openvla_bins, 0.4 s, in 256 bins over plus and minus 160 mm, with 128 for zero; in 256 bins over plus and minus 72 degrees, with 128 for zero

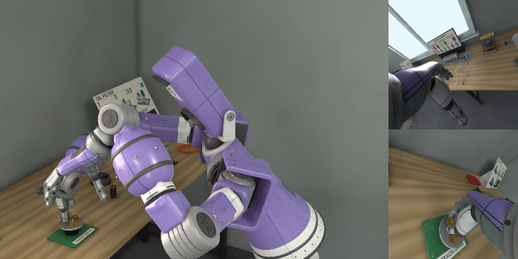R -437 292 1624, -1 93 36, -28 -35 90, 17, tips 15 29 124, 24 61 125, 6 60 125, -10 43 56. L -271 156 1121, -1 93 36, 100 -1 7, 96, tips 15 12 123, 21 -106 124, 4 -106 125, -13 -107 122. Base. Camera 933, 1 -93 -36

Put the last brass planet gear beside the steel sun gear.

128 134 130 128 128 128 5 128 128 128 128 128 128 128 128 128 128 128 128 128 128 128 128 128 128 255 128 128 128 128 128 128 128 128 128 128 128 128 128 128 128
